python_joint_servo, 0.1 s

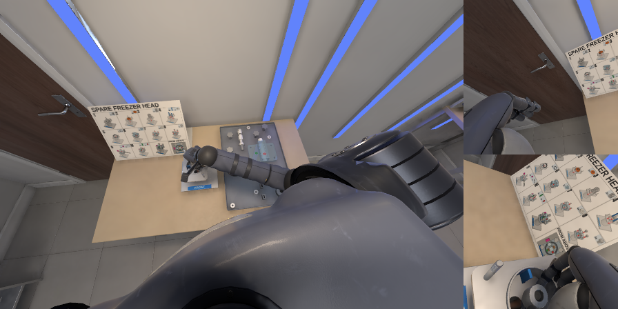R joints 10 15 -45 105 2 -67 27, 443 -21 130, 0 0 -100, 92 38 0, 13, tips 15 28 124, 15 68 125, 7 45 63, -10 42 56, -22 42 51. L joints 15 70 29 118 75 -103 18, 415 449 536, 0 0 -100, -100 0 0, 96, tips 15 12 123, 21 -106 124, 4 -106 125, -13 -107 122, -28 -104 102. Torso joints 900. Base. Head -29 62. Camera 106 -30 792, 41 -22 -89, -48 -88 0
right.servo_j([0.172, 0.265, -0.779, 1.832, 0.036, -1.174, 0.467])
right.gripper.move(0.013)
right.move_thumb(0.015, 0.028, 0.124)
right.move_index(0.015, 0.068, 0.125)
right.move_middle(0.007, 0.045, 0.063)
right.move_ring(-0.010, 0.042, 0.056)
right.move_little(-0.022, 0.042, 0.051)
left.servo_j([0.255, 1.214, 0.501, 2.066, 1.317, -1.798, 0.310])
left.gripper.move(0.096)
left.move_thumb(0.015, 0.012, 0.123)
left.move_index(0.021, -0.106, 0.124)
left.move_middle(0.004, -0.106, 0.125)
left.move_ring(-0.013, -0.107, 0.122)
left.move_little(-0.028, -0.104, 0.102)
torso.move(0.900)
base.move(0.000, 0.000, 0.000)
head.move(-0.503, 1.089)

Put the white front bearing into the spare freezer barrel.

right.gripper.move(0.012)
right.move_thumb(0.015, 0.027, 0.124)
right.move_middle(0.007, 0.044, 0.063)
